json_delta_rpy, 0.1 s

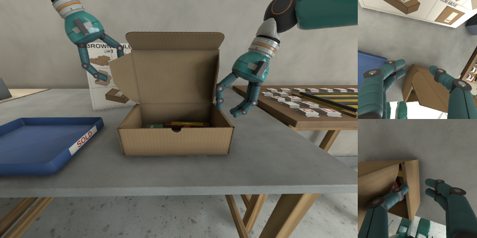R 553 -142 81, 0 36 -93, 2 -93 -36, 34, tips 0 -27 146, 12 24 147, -12 24 147. L 637 209 173, 19 -36 -91, 37 -84 41, 49, tips 0 33 146, 12 -32 147, -12 -33 147. Base. Head 0 26. Camera 196 0 220, 90 0 -44, 0 -100 0

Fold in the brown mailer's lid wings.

{"right": {"grip": 0.15}, "left": {"position": {"x": 0.5, "y": -16.8, "z": -0.8}, "rotation": {"roll": 0.1, "pitch": 0.2, "yaw": 0.2}}}
